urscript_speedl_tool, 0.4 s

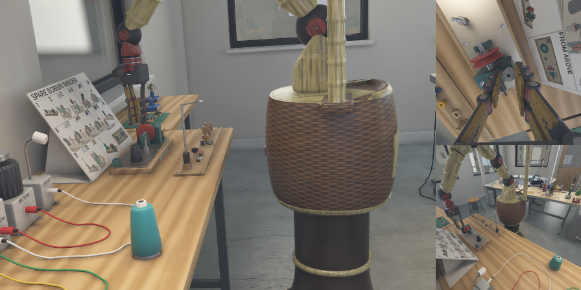R -293 358 1651, 0 100 0, -89 0 46, 22. Base. Camera 471, -2 28 96, 100 7 0

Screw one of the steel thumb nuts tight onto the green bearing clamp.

speedl(in_tool([0.000, -0.001, 0.000, -0.01, 0.01, 2.08]), a=5)
rq_move(228)
set_base([0.000, 0.000, 0.000])
